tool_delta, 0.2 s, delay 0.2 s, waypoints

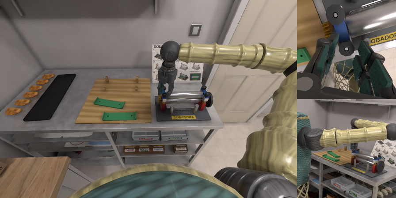R 93 453 503, 0 100 1, 85 0 -53, 38. Base. Head -19 45. Camera 1492, 0 71 70, 100 0 0

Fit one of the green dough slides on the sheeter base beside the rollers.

R473468478500499485478 B500500500
